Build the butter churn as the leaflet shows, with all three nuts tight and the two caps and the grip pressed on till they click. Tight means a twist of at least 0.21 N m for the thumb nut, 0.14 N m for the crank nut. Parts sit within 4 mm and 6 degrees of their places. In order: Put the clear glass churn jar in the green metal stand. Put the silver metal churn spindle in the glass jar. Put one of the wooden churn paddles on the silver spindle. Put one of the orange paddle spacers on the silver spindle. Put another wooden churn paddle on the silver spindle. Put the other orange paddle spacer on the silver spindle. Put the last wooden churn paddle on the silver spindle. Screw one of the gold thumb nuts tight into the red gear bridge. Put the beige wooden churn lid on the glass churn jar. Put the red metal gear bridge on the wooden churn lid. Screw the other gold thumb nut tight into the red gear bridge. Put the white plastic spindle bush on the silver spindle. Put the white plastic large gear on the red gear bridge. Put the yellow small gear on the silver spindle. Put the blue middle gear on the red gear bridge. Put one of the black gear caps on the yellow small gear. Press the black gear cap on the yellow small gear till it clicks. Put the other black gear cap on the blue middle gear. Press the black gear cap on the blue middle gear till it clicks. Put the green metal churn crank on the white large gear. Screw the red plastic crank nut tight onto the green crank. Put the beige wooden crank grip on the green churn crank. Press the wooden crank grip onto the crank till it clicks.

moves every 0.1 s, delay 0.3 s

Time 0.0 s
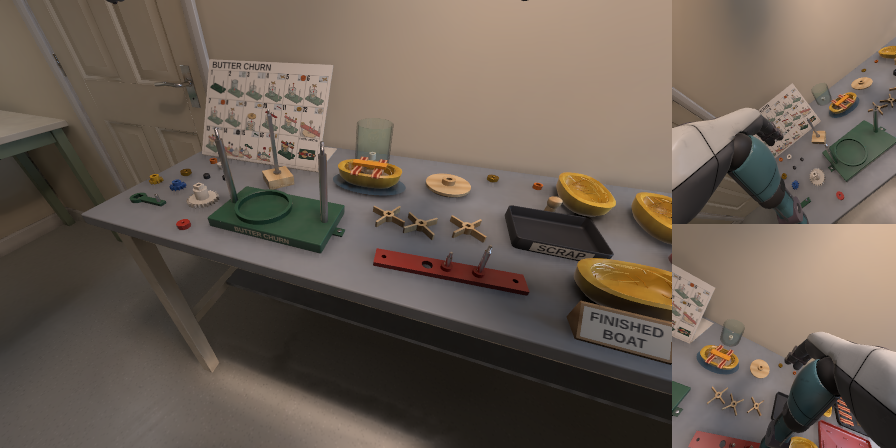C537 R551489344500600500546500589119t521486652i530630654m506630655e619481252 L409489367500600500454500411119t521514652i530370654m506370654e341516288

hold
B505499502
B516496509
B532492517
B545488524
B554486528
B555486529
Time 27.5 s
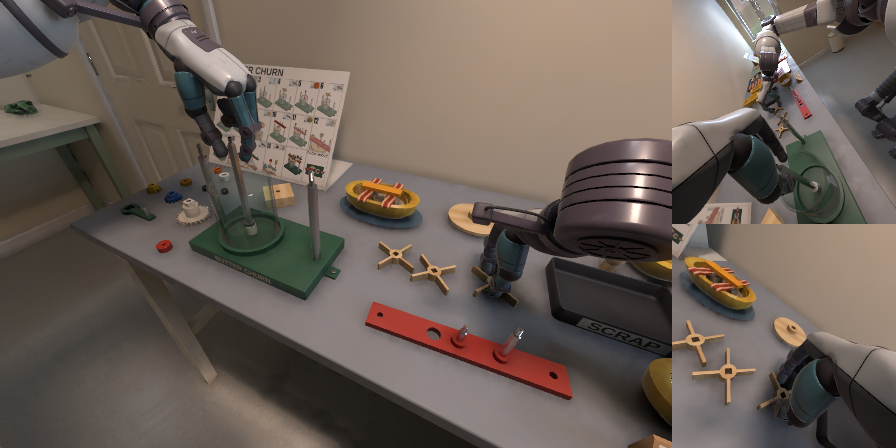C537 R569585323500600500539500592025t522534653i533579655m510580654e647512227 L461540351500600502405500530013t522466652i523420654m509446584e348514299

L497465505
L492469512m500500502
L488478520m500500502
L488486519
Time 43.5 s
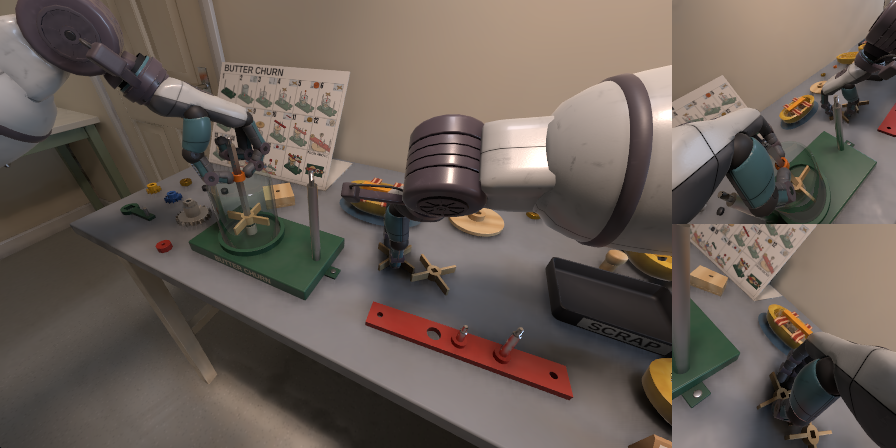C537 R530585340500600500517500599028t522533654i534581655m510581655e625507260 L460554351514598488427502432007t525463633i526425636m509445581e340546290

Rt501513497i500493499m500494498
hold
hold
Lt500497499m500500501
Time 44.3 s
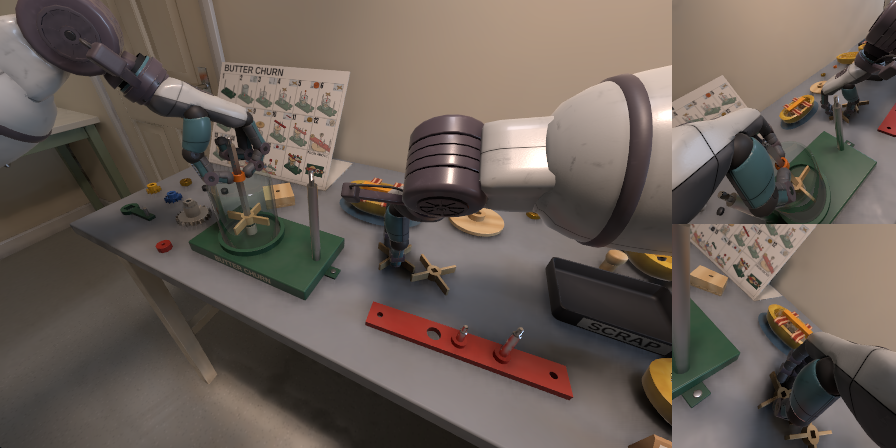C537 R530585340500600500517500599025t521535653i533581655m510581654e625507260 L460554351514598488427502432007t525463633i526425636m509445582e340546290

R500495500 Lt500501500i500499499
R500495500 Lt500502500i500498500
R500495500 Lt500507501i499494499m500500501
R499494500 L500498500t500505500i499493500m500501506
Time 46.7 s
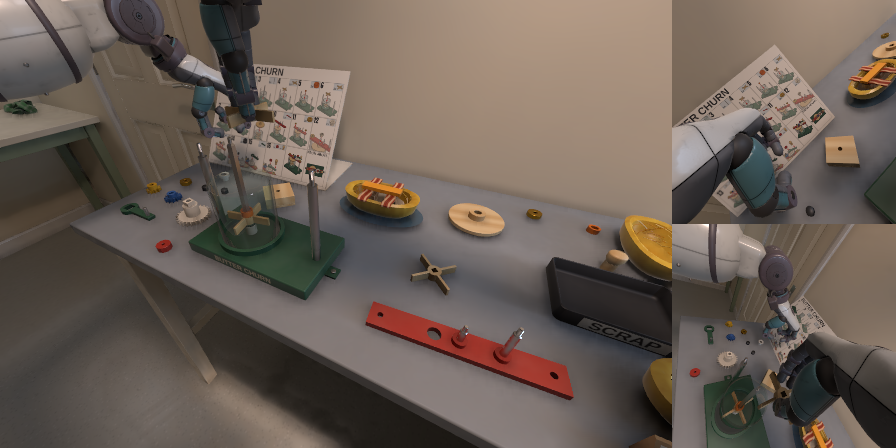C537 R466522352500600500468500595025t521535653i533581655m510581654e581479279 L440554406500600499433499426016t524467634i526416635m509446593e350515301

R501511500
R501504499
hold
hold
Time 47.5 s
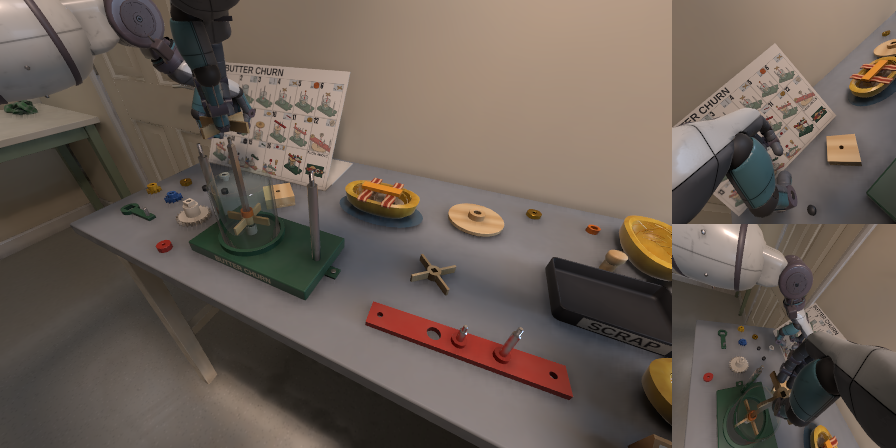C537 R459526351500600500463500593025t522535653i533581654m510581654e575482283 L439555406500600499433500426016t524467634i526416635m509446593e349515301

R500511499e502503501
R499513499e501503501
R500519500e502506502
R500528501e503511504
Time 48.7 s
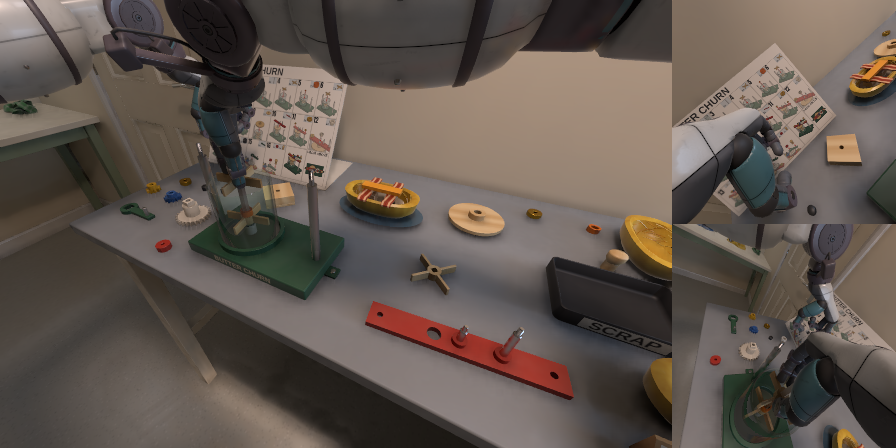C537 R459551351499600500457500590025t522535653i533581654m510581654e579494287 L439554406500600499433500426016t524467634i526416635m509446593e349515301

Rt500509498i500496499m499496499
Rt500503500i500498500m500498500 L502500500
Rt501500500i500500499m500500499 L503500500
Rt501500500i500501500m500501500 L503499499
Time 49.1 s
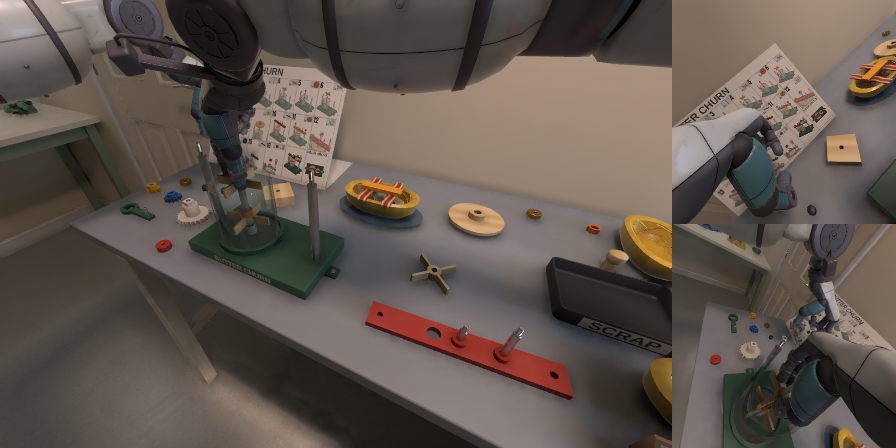C537 R459551351499600500457500590025t522535653i533581654m510581654e579494287 L439554406500600499433500426016t524467634i526416635m509446593e349515301

Rt501500500 L503499499
Rt500499499i500501500m500501500 L503500499
Rt500497500i500503500m500503500 L504500499
Rt500496500i500505500m500504500 L504500500
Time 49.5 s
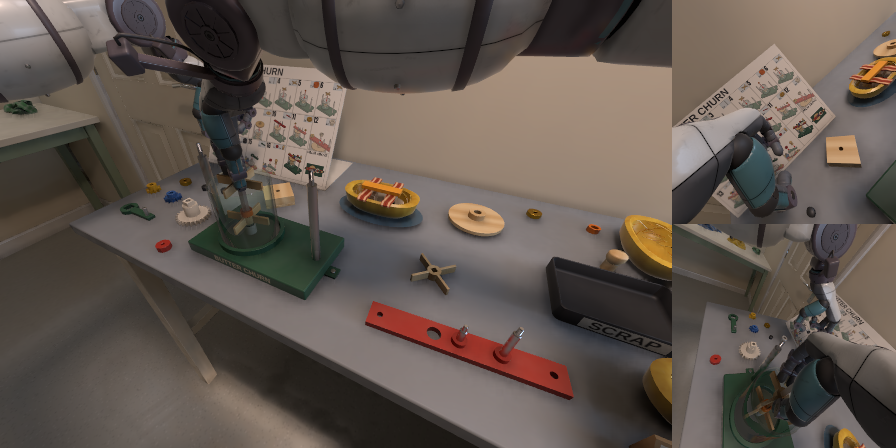C537 R459551351499600500457500590028t522534653i533582654m510582654e579494287 L440554406500600499433500426016t524467634i526416635m509446593e350514301

R500498500t500497500i500504500m500504500 L503500500
R500488500 L503500499
R500475500i501500500m499501500 L503500499
R500458500e496480493 L503499499
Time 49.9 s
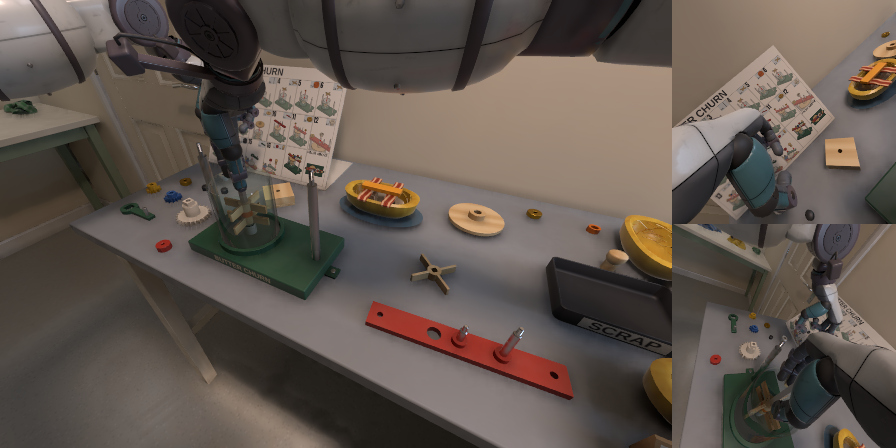C537 R459551351499600500457500590035t522530653i533586654m510586654e579494287 L442554406500600499433500426016t524467634i526416635m509446593e350514301

R503449500e498476490 L503499499
R520461502500502500500t499499500e510483488 L503499499
R540482504500504500500e527495486 L504501500
R556502507500505500500e541506484 L505501500
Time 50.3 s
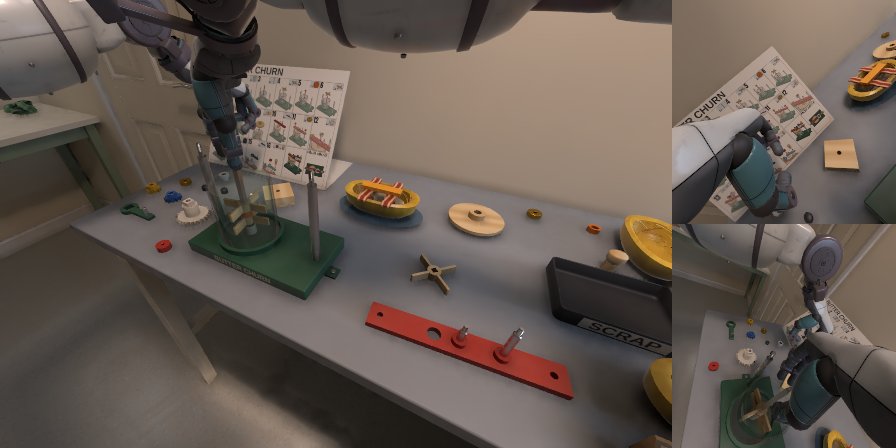C537 R459538352499600500457500590037t522530653i534587654m509587654e578490286 L443554406500600499433499426016t524467634i526416635m509446593e351513302

R563513507500506500500i500501500e546511482 L509500499
R564519501500506500500e549513478 L525499496
R562519492499506500500e548511474 L543498492501500500500
R560519483499506500500e548510470 L557496490
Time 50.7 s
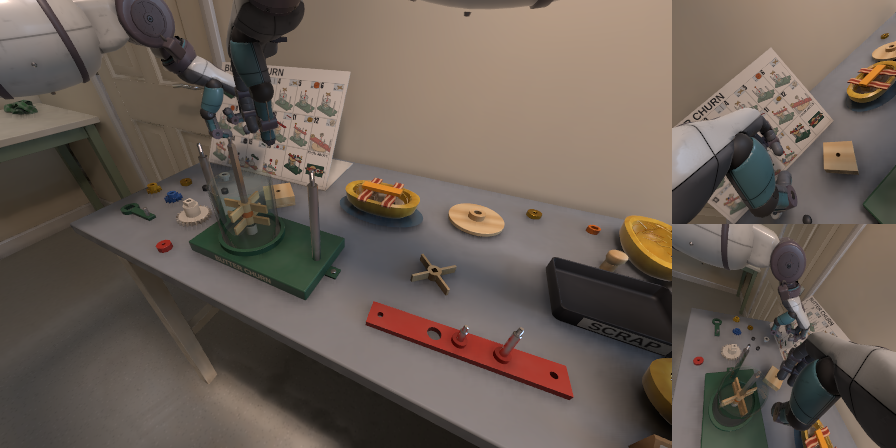C537 R477532353499600501462499592037t521529653i534587654m509587654e588487280 L445554405500600499433500426016t524467634i526416635m509446593e351512302

R559520475500507499500e547511467 L562495490
R555520468500507499500e545509463 L563497490
R551519464499506499500e542509461 L562498492
R544516464499505499500e538508461 L562497494
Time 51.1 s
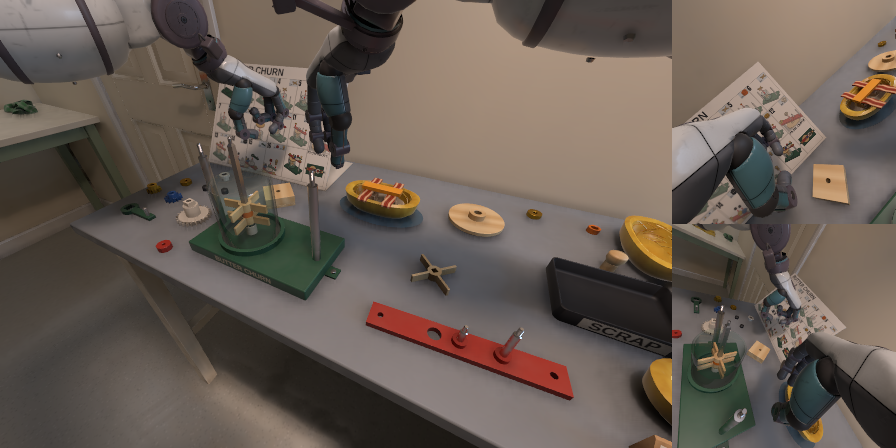C537 R503541349499600500471499596038t521529653i534588654m509587654e609492269 L464554402500600500433500426016t524467634i526416635m509446593e358503306

R537514466499505500500e532508464 L563497495
R527511474499504500500e524507472 L563497497
R518507483e513503482 L563497499
R509504492499501499500 L562498502
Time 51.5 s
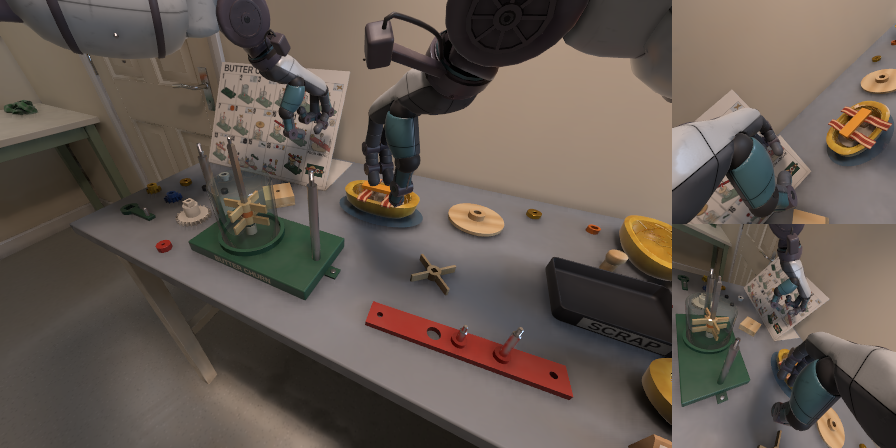C537 R523549334500600501479499598038t521529653i534588654m509587654e628497252 L490553399499600500433499426016t524467634i526416635m509446593e374488315

R502501498 L562497505
L562497508e552499522
L561497508e546513525
L555499508e539524526
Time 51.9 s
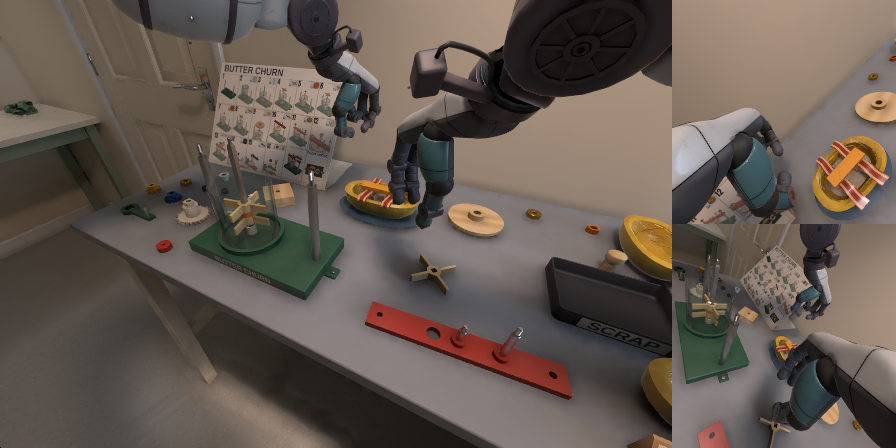C537 R530551327500600500482500598038t521529653i534588654m509587654e635499243 L517552398499600499433499426016t524467634i526416635m509446593e397477323

L546500507501499499500e534523522
L529506505e521521516
L514510503e508519511
L503509501e500513506
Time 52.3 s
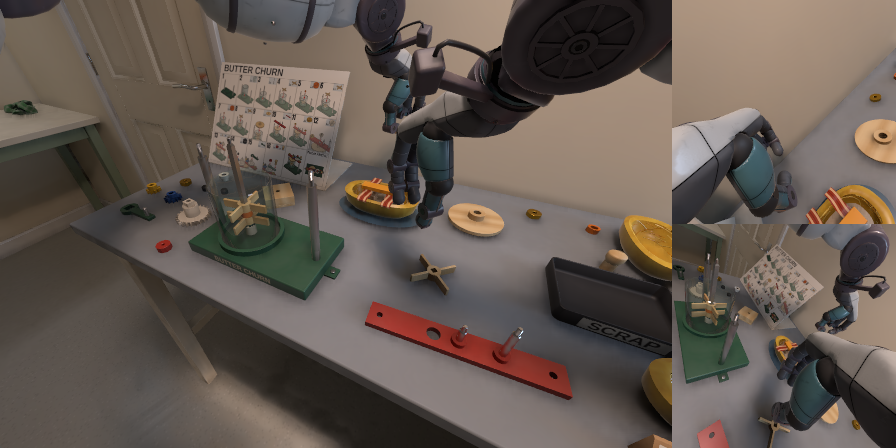C537 R530551327500600500482500598038t521529653i534588654m509587654e634498243 L543551401499600499432499426016t524467634i526416635m509446593e417480333

Le499505502
hold
hold
hold
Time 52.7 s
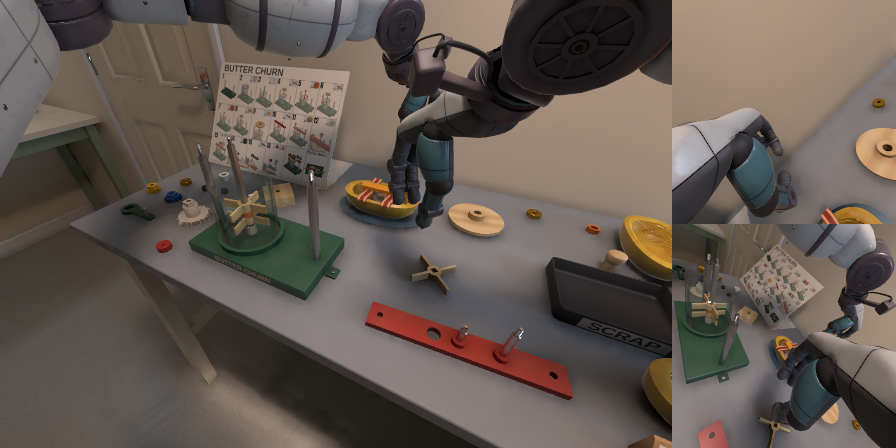C537 R530551327500600500482500598038t521529653i534588654m509587654e635498243 L549555401500600500433500426016t524467634i526416635m509446593e424488338

B500498500
L500500501 B500495500
B500491500
B500487500
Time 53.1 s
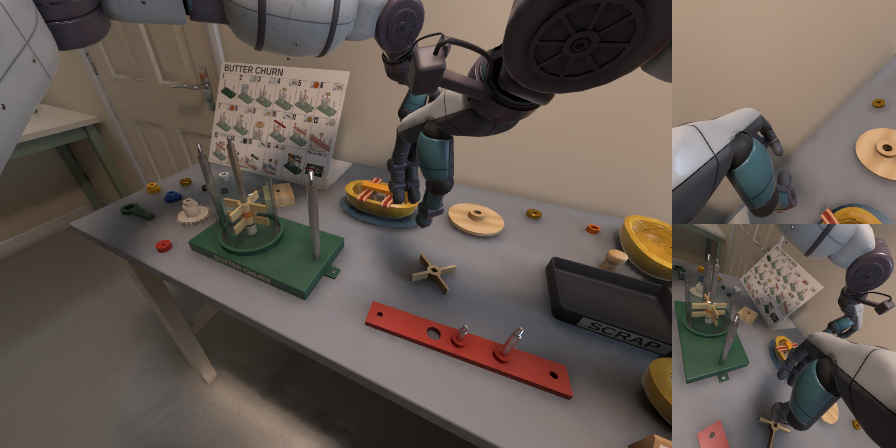C537 R530551327500600500482500598038t521529653i534588654m509587654e634498243 L549554401500600500433500426016t524467634i526416635m509446593e423488338

B500483500
L501500499 B499480500
B499477501
B500473501
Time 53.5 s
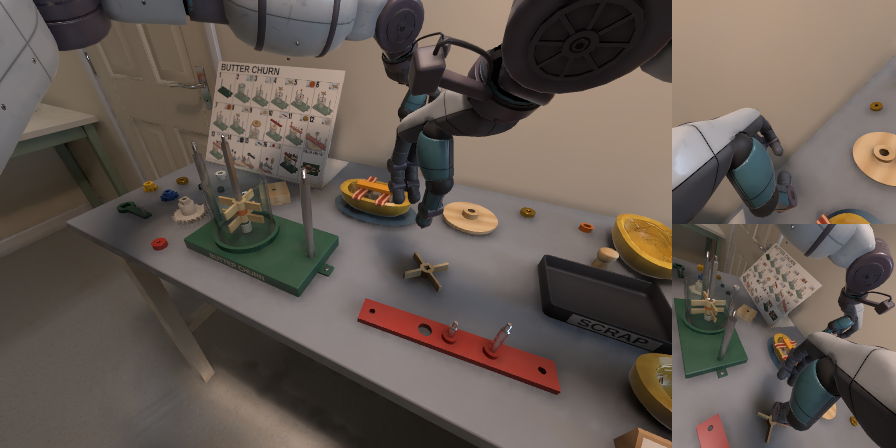C537 R530551327500600500482500598038t521529653i534588654m509587654e634498244 L549554402500600500433500426016t524467634i526416635m509446593e423488339

B500470501
B500468500
B499467500
B499465500
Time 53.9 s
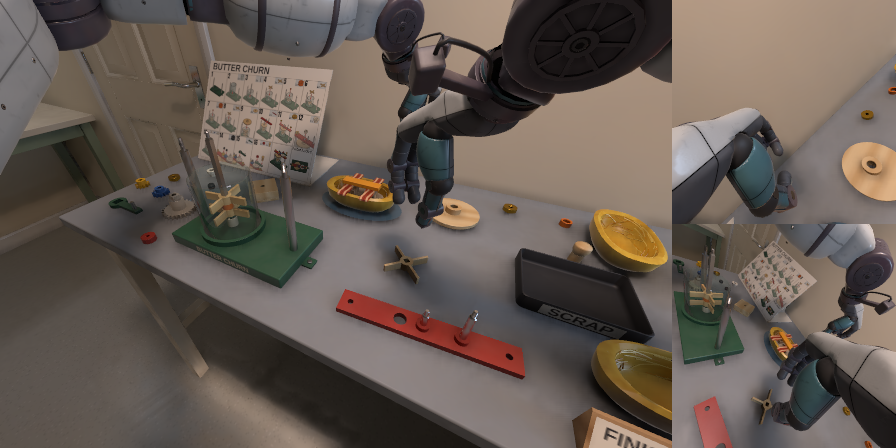C537 R530551327500600500482500598038t521529653i534588654m509587654e633498244 L549554402501600500433500426016t524467634i526416635m509446593e422488339

B499463501
B500461501
B500461501
B499460500
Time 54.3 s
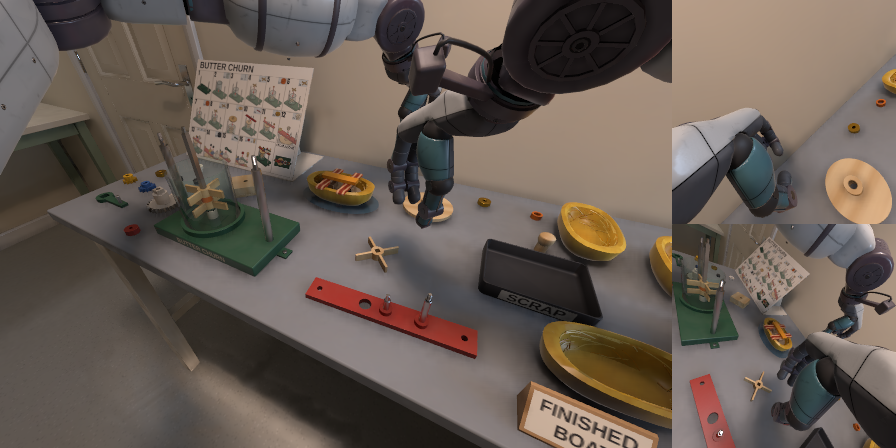C537 R530551327500600500482500598038t521529653i534588654m509587654e633498244 L549554402500600500433500426016t524467634i526416635m509446593e422488339

B499460500
B499461501
B500462501
B500462500
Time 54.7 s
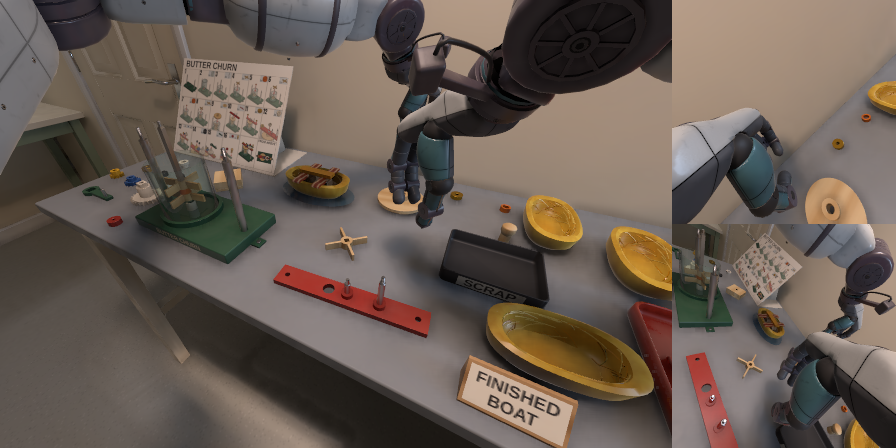C537 R530551327500600500482500598038t521529653i534588654m509587654e632498244 L549554401500600500433500426016t524467634i526416635m509446593e421488339

B500464500
B499466501
B499468501
B499470500
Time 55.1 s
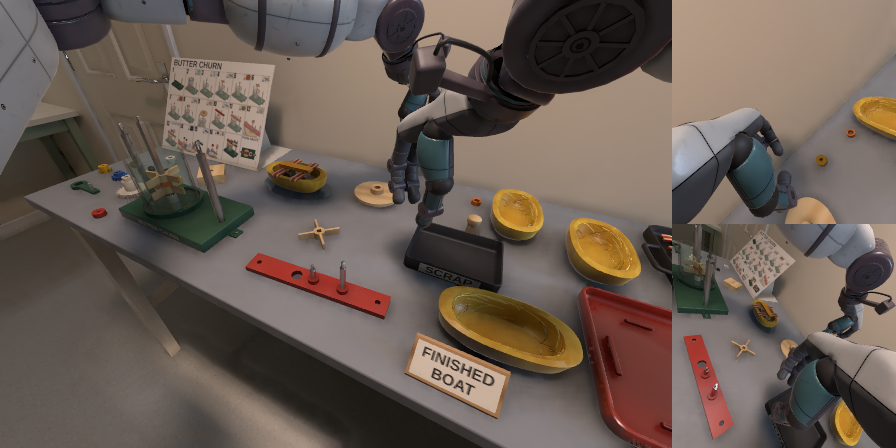C537 R530551327500600500482500598038t521529653i534588654m509587654e633498244 L549554402500600500433500426016t524467634i526416635m509446593e422488339

B500473500
B500476500
B500479500
B500483500
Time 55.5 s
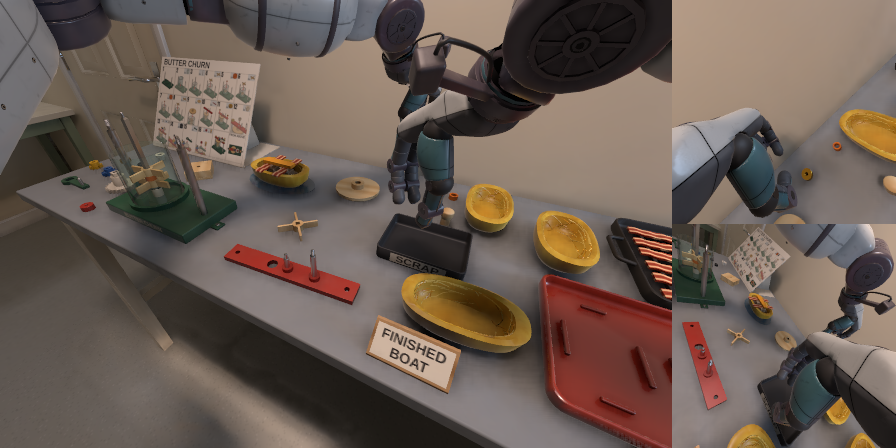C537 R530551327500600500482500598038t521529653i534588654m509587654e633498244 L549554402500600500433500426016t524467634i526416635m509446593e422488339

B500486501
B499490501
B499494500
hold
